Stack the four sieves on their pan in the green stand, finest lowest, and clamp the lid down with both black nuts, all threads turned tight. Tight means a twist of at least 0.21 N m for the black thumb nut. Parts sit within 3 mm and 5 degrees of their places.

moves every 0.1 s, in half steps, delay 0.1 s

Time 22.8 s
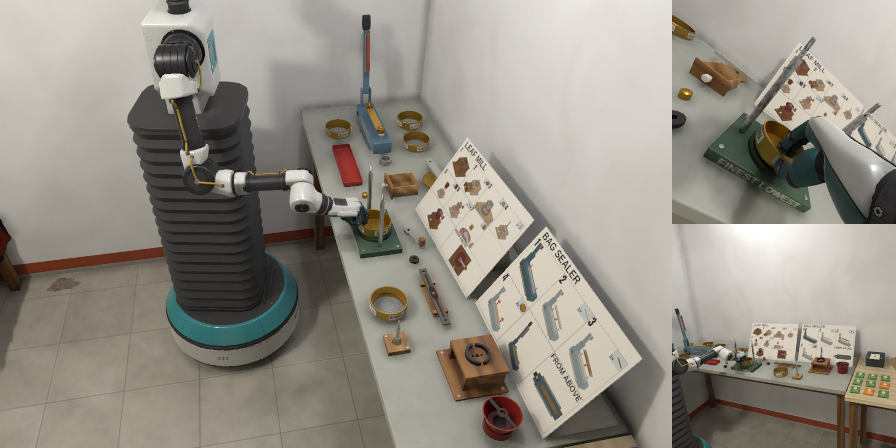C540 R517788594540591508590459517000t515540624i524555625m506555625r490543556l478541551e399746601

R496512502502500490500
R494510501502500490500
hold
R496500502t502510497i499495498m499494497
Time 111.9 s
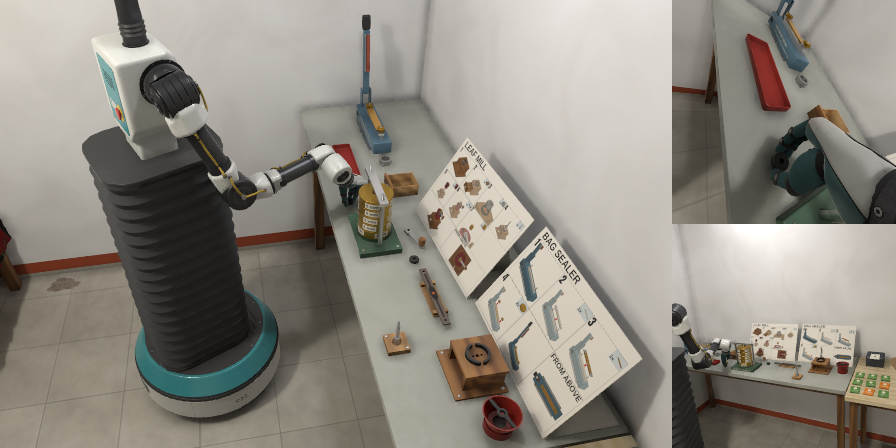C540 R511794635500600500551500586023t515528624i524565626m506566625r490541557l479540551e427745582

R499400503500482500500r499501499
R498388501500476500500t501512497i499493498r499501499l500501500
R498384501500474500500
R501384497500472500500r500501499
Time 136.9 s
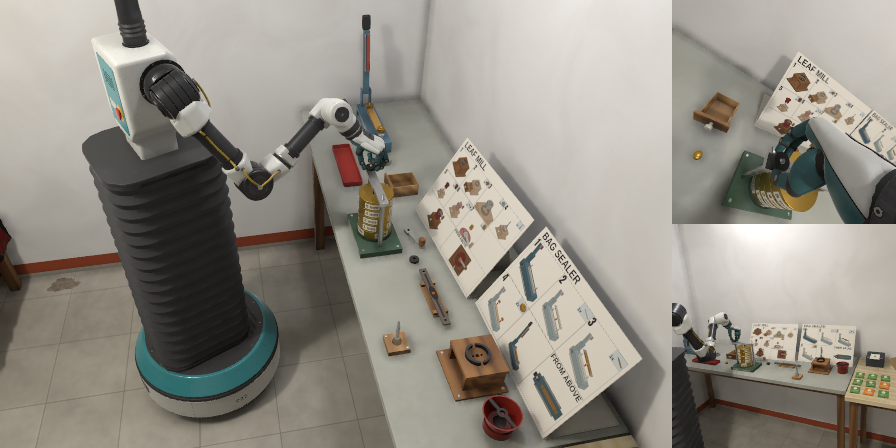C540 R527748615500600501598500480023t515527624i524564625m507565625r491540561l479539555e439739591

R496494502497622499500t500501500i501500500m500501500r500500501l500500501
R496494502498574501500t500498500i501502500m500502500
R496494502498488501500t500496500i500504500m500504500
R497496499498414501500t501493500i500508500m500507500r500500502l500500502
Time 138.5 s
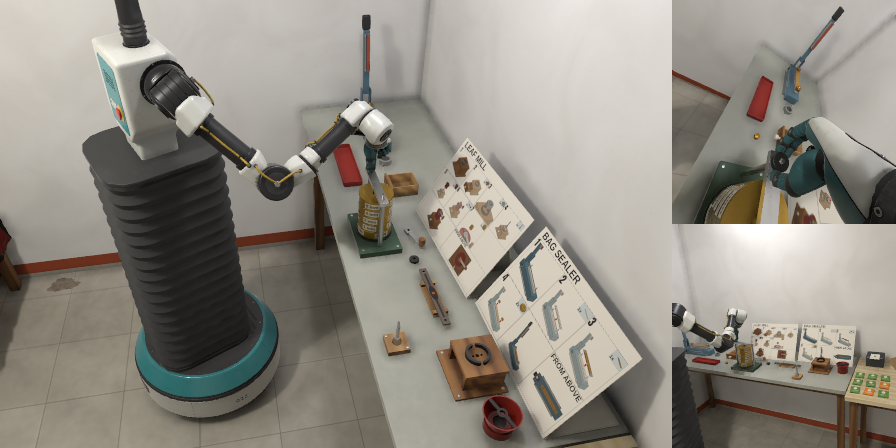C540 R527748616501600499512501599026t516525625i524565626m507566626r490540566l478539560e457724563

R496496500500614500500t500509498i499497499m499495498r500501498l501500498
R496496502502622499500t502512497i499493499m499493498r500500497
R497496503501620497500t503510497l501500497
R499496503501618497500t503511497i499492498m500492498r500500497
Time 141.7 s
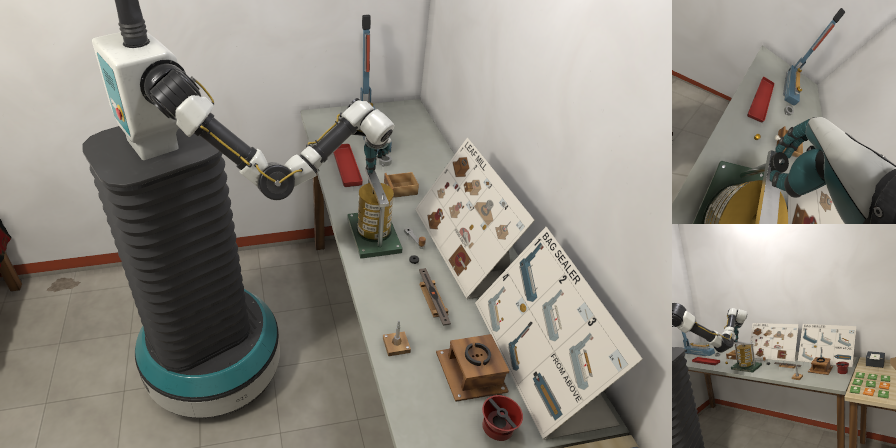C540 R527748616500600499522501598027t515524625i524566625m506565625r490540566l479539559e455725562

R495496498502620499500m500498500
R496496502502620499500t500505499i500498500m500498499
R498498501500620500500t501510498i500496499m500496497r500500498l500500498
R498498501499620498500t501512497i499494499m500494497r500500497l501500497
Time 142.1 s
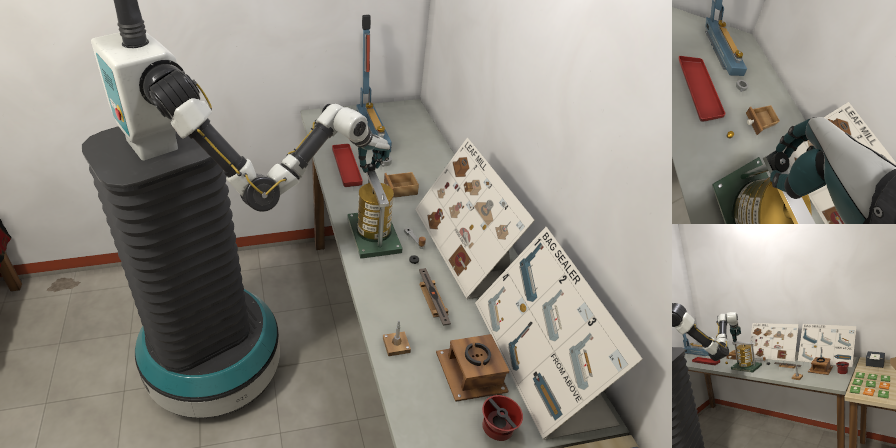C540 R527747615500600501584500554025t515526624i524565625m506566626r490540565l479539559e444736569

R498498501497620499500
R498498501498620501500t501510498m499493498r500500497l501501497
R498496501498622501500t501509498m499494498l500500498
R496496502498622501500t501504499i500498499m500497499r500500499l500500499
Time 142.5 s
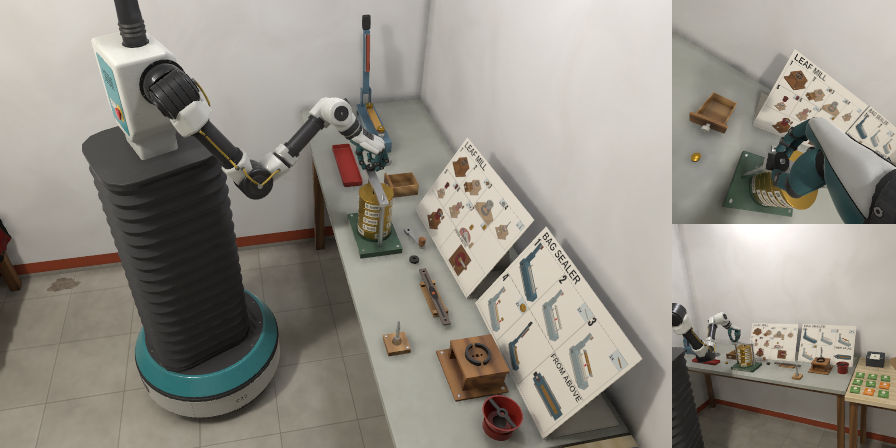C540 R527748615500600501597500477024t515527624i523565625m506565625r491540562l479540555e439738592

R496496502498620501500t500499500i500501500m501501500r500500502l500500501
R496496502497558499500t500497500i500503500m501503500r500500502l500500502
R496496502497470499500t500496500i500505500m500505500
R496498500498404501500t500496500
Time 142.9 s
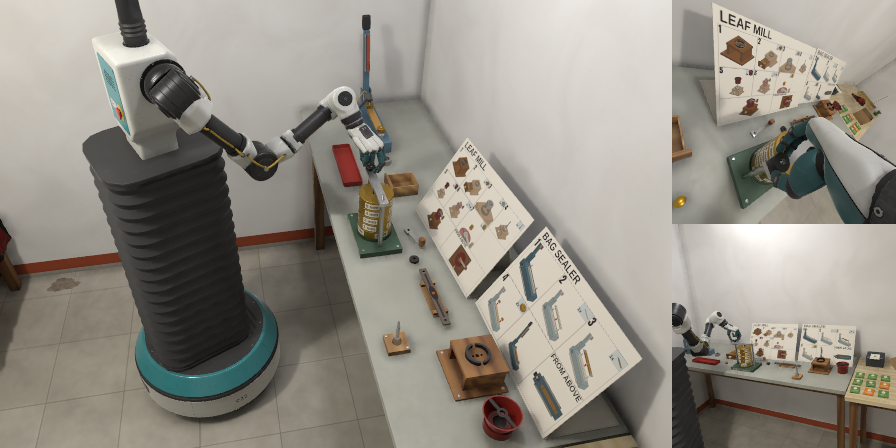C540 R527748616500600500581500442029t515524624i523567625m507569625r491540563l479540557e440735601

R495496498498382501500t500498500i500504500m500505500
R497496499500378500500t500499500i500503500m500503500r500500501l500500501
R499496503500380500500r500500502
R499496503500382500500t501499501l500500502
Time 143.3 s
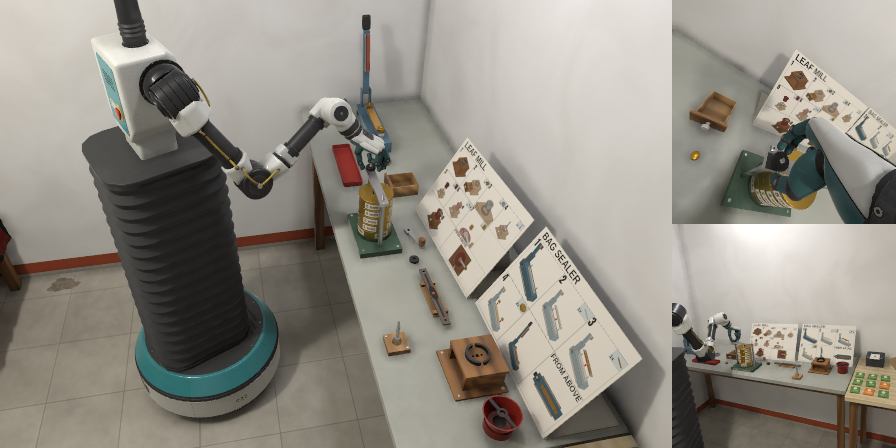C540 R527748615500600499598500517036t514522624i524572625m507573625r491540564l479540558e440739581

R497496503500382500500r499500502
R496496502501380502500t500505501i500497501m500495500l500499501
R496494502501380502500t500506500
R498494501501378502500t500507500i500496501m500494500
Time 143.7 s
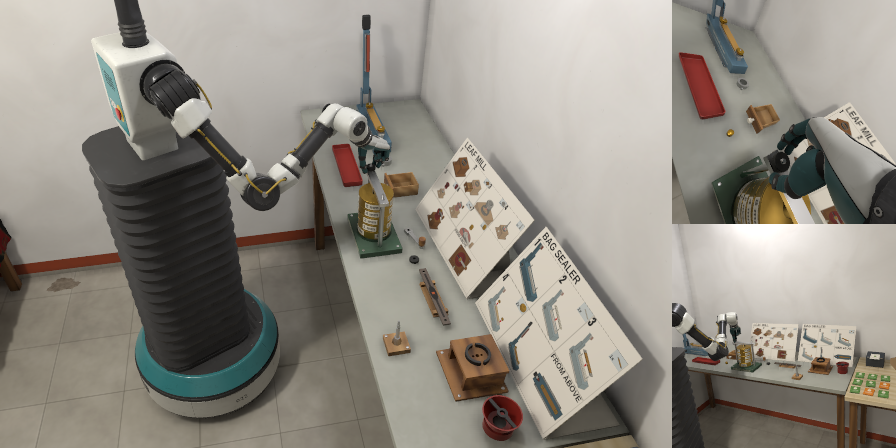C540 R527748615500600498556501583031t515525625i524570626m507570626r490540566l478539559e449731563

R498494501503378501500t500506500i500494500m500494500
Rt500501500i500493500m500494500
R499494503503512501500i500493499m500499499
R498496501500588500500t499506498i500498499m500498499
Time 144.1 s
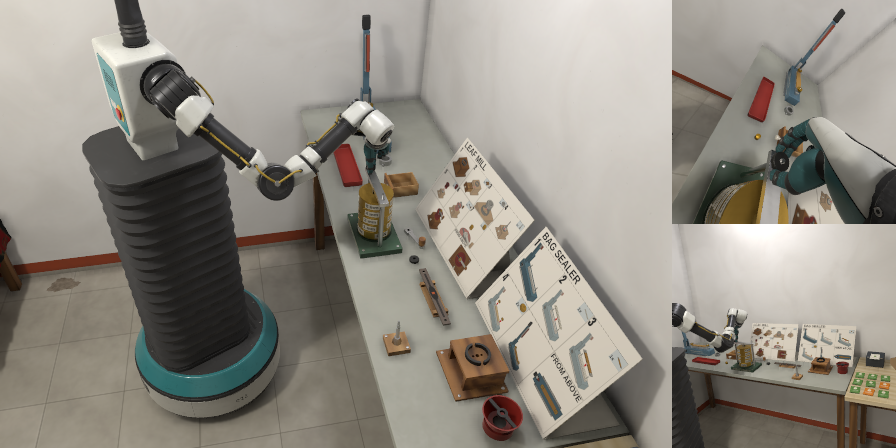C540 R527748616500600499514501599025t516525625i524564626m507565626r490540566l478539559e456725563

R496496500502618499500t499512497i499498499m500498499r500500499
R496496500502620499500t501516496i499496498m499494498r500500497l501501497
R499496503502618499500t502515496i499493498m499493497
R499496503499618498500t503514497m499492497r500500497
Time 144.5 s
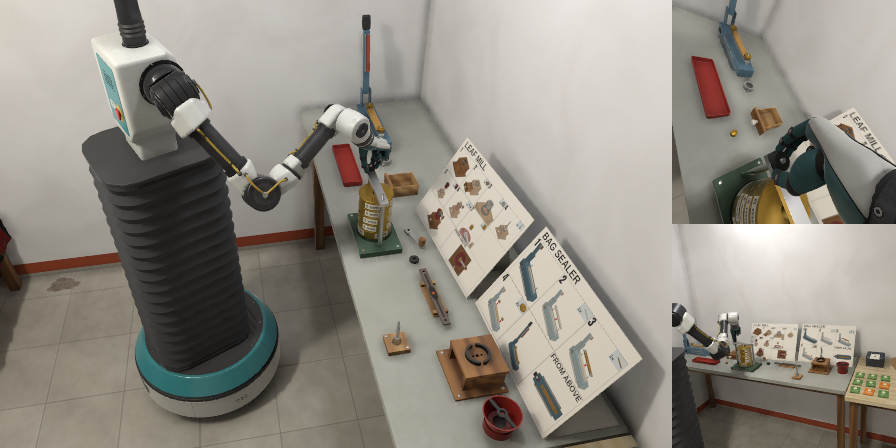C540 R526748615500600500580500560023t514528624i524565626m506566625r490540564l479540557e445735567

R499494503499618498500r500500497l501501498
R499494503497618499500m500493498l501500498
R499494503498620501500r500500497l500500498
R499496503498622501500t501509498i499496499m500496499r500500499l500500499
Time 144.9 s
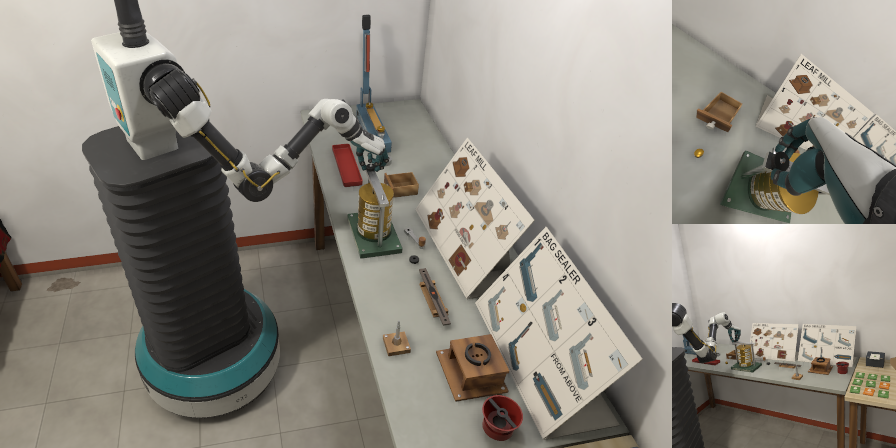C540 R527748615500600500599500484023t515528625i524565625m506565625r490540561l479540555e439739590

R499496503498622501500t500502500i500499500m500499500r500500501l500500501
R496494502497606499500t500498500i500502500m500502500
R496494502497564499500t500497500i500504500m500504500
Rt501493499i500508499m500508499r500500501l500500501
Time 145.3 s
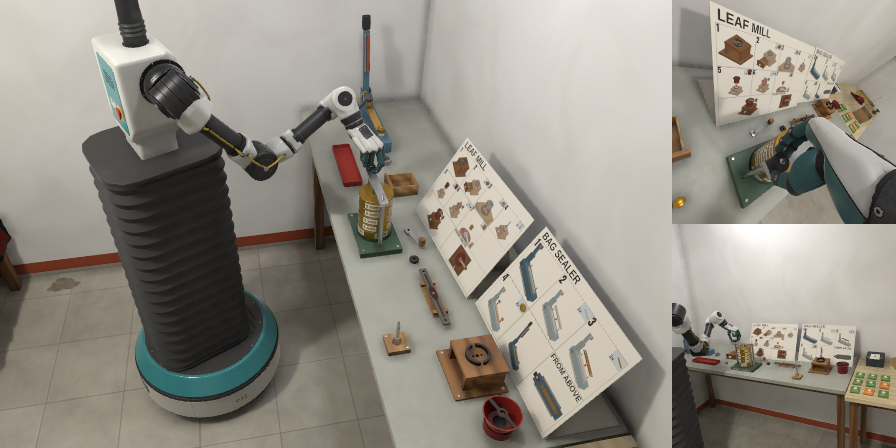C540 R527748615501600500568499426027t514525625i525567626m506567626r490540562l479540556e442733605

Rt501493499i499507500r500500502l500500502
Rt501496500m500504500l501499502
R496496502500498500500t500499500i499501500r500500502l501499503
R499498503500464500500t500501500r500500502l500500502
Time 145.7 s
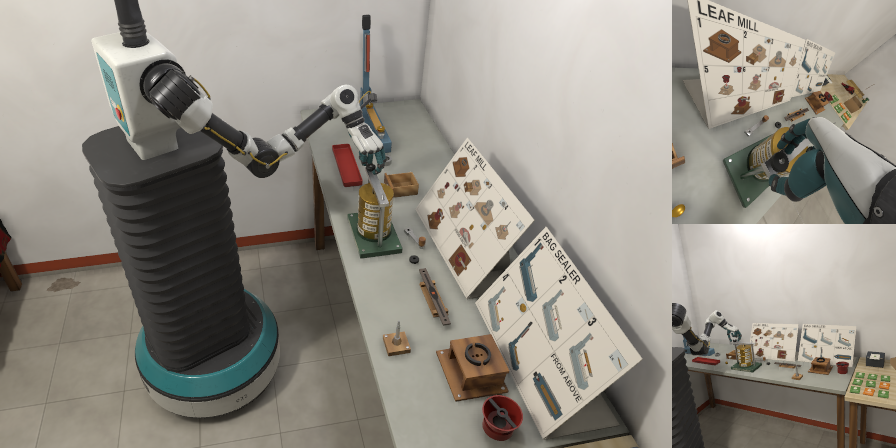C540 R527748615501600500566499425040t515519625i524573625m506573625r490540564l479539558e442732605

R499498503501420502500r500500502l500500502
R497498499498388501500
R497496497500378500500
R496496500500378500500
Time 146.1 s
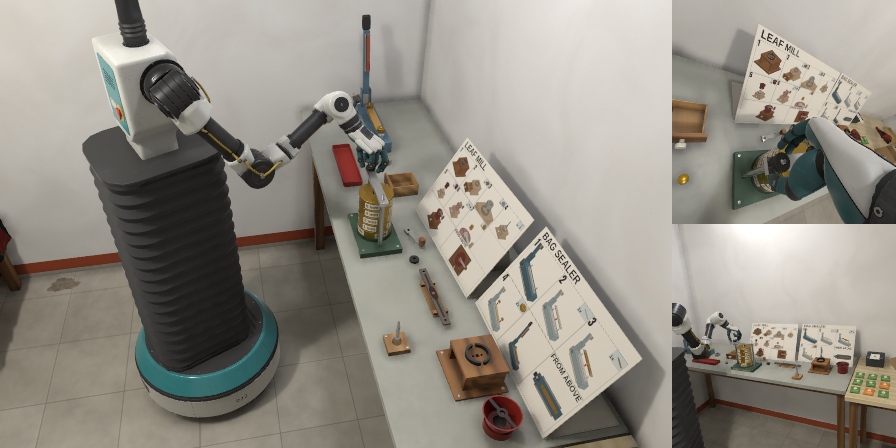C540 R527748615500600499598500479039t515520624i523573625m506573625r490540566l479539560e439738592

R496496502500380500500
R496496502500380500500
R496496502502382499500t500501500m500499500
R496496502503382501500t500505500i500496500m500495500
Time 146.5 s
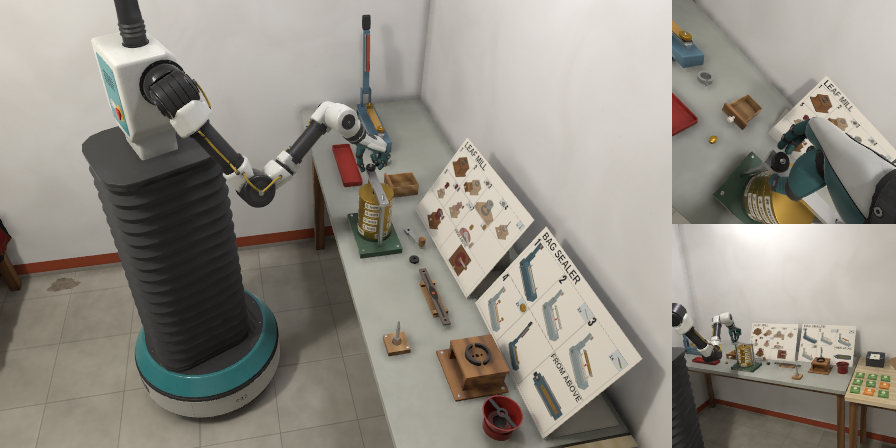C540 R527748615501600498583500556038t515520624i523573625m506573625r490540566l479539560e444736569

R498496501501382502500
R498494501501378502500t500505500i500496500m500495500
R498494501501378502500t500504500i500496500m500495500
R498494501503434501500t500504500i500496500m500495500
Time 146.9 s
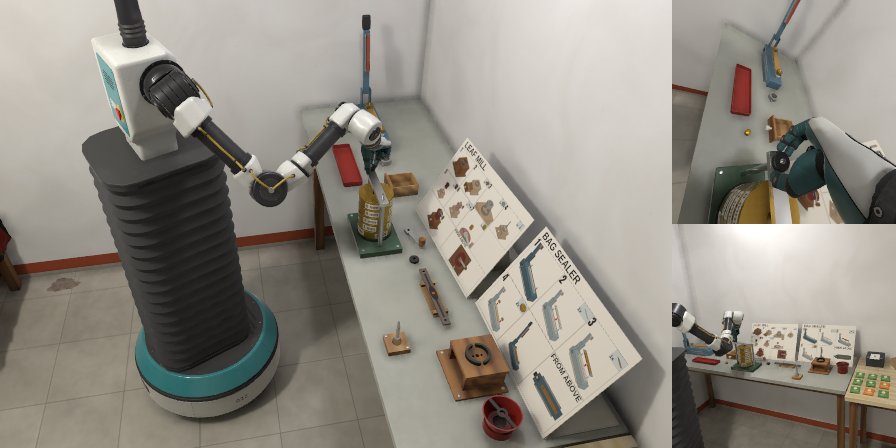C540 R527748615501600498517502599028t515525624i523568625m506567625r490540566l479539560e456725563

R499494503503522501500t500499500i500496500m500495500
R496496500503592501500i500496500m500494500
R494496501502620499500i500501500
R496496500501622497500t501507499i500499500m500498499
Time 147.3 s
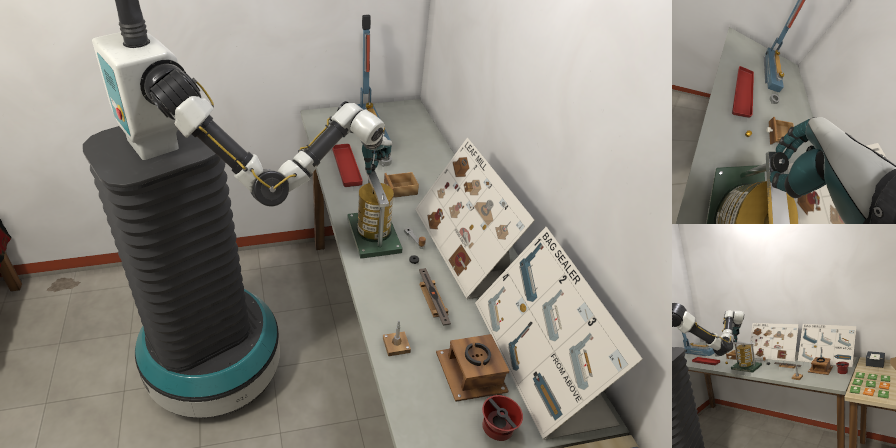C540 R527748615500600500552500585027t515524625i524565625m506565627r490540566l479539560e450730561

R498498501499620498500t501511498i500497499m500495497r500501498l500500498
R498498501500620500500t501514497i499495499m500493496r500500497l501500497
R496498502500620500500m500493497
R496496502500618500500i499495499m500492497r500500497l501501497
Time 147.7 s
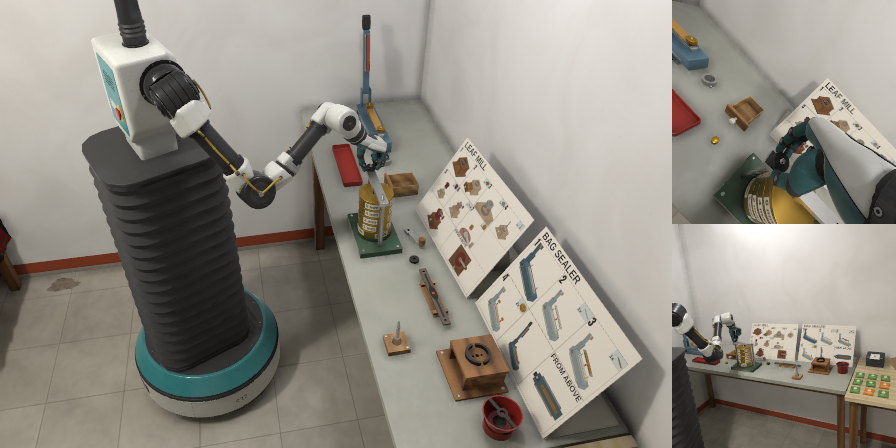C540 R527748615500600501598500522023t515527624i523565625m506565626r490540563l479539557e440739579

R496496502498620501500r500500497
R496496502498622501500t501506498i500497499m500495498r500500499l500500499
R496496502496624502500t500501500i499500500m500499500r500500501l500499501
R496496502497582499500t500498500i500502500m500502500r500500502
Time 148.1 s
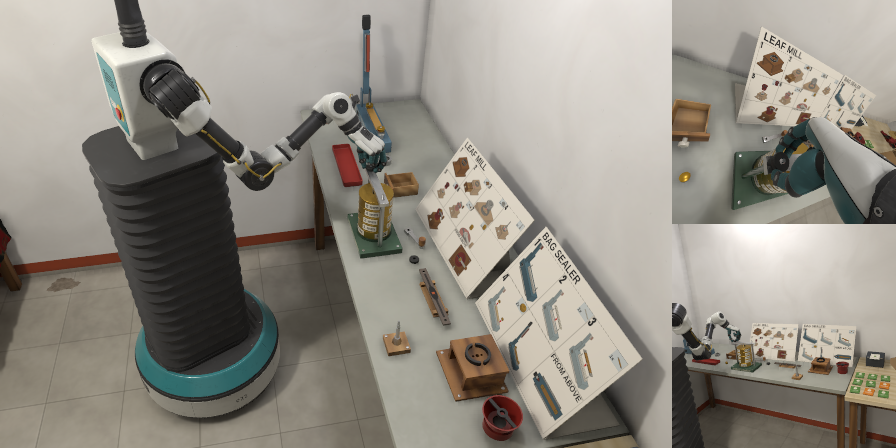C540 R527748615500600501583500445024t514526624i524565625m507565626r490540562l479539556e440736600

R496496502497496499500t500496500i500504500m500504500
R496498500498420501500t501493500i500508500m500508499r500500502l500500501
R497496497498384501500t501495500m500508499r500500502l500500502
R497494499498380501500t500498500i500504500m500505499
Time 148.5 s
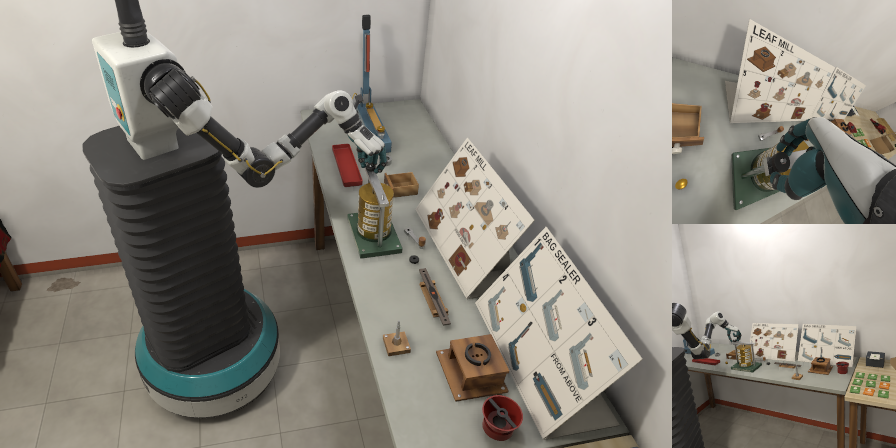C540 R527748615500600500596500472037t515521624i524572625m507573625r490540564l479539557e439738594

R499496503500380500500m500501500r500500502l500500502
R498496505500382500500m500499500
R497496503500382500500
R496496502501382502500t500505500i500495500m500495500
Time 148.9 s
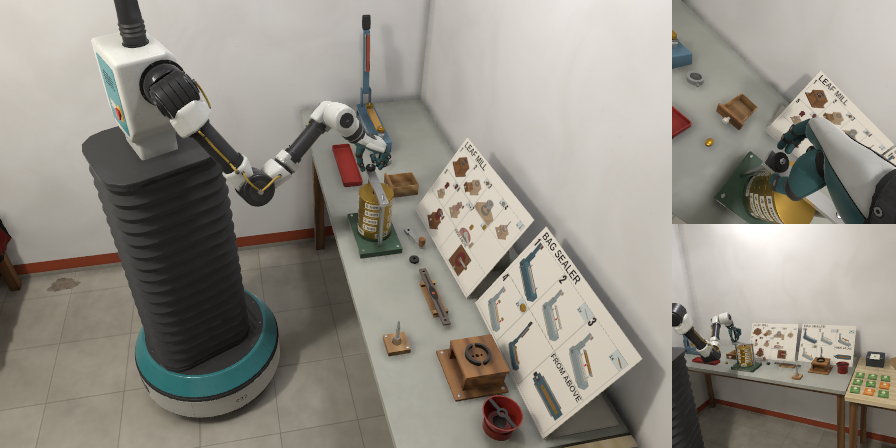C540 R527748615501600498587500549038t515521624i524573625m507574625r490540566l478539559e443737572

R496496502501380502500
R498494501503378501500i500495500m500495500
R498494501503378501500t500504500i500495500m500495500
R500494500503404501500t500504500i500495500m500495500
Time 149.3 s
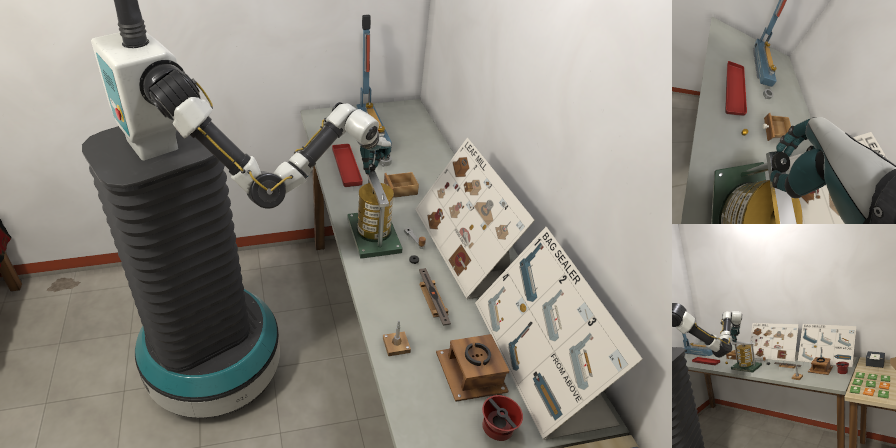C540 R527748615501600498525501597028t515525624i524567625m507568625r490540566l478539559e454726562

R499494503503486501500t500499500i500495500m500495500
R498496501501568502500t500501500i500499500m500499500
R496496500500614500500t500507498i499498499m499498499
R496496500502620499500t501512497i499497498m499497498r500500497l501501498
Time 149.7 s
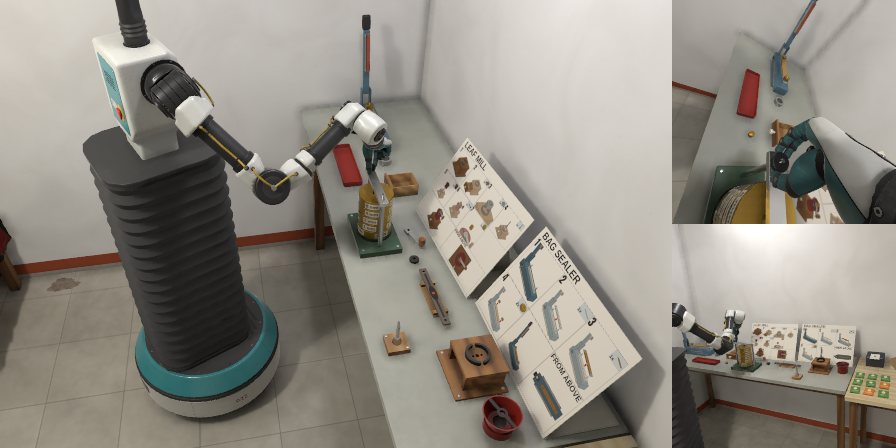C540 R527748615500600499545501589025t515526624i524565626m507566626r490540566l478539559e451729561

R496496502501620497500t502513497i499494498m499494497
R499496503501620497500t502510498r500500497l501501497
R499494503499618498500m500494498r500500497
R499494503500618500500t501510498r500500497l500500498
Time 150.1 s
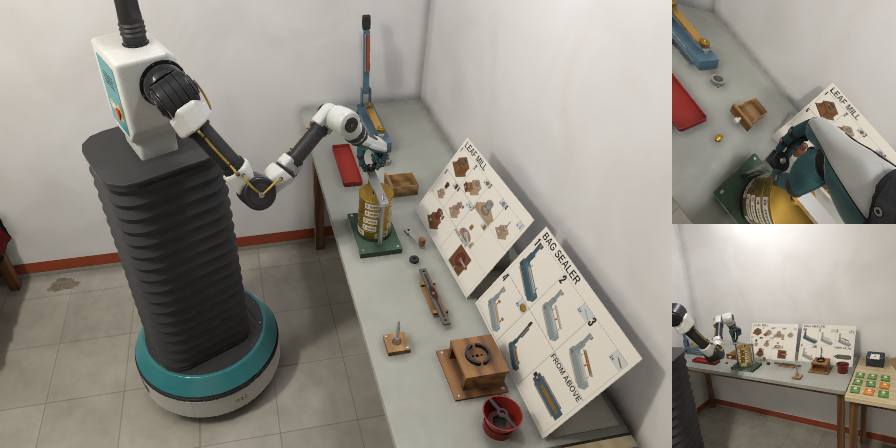C540 R527748615500600500596499529023t515527624i524565625m506565625r490540562l479540556e441739577

R499494503498618501500r500500497l500500498
R496496502498620501500t501508498i499496499m500496499
R496494502498622501500t501503500i500499500m500499500r500500501l501500500
R496494502497616499500t500499500i500501500m500501500l500500502
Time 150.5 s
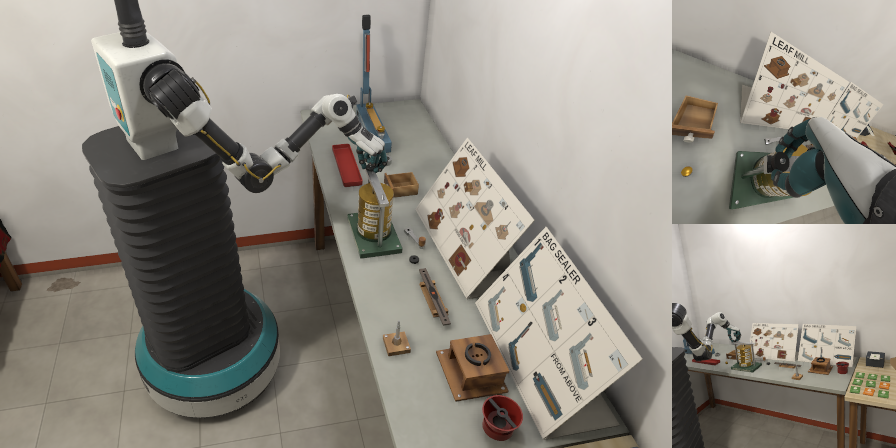C540 R527748615500600501588500452024t514527624i524565625m506565625r491540560l479540555e439737598

R496494502497578499500t500497500i500503500m500503500
R496494502497534499500t501495500i500505500m500505500l500500501
Rt501494500i500507500m500507500r500500502l500500502
R496496502t501496500m500505500
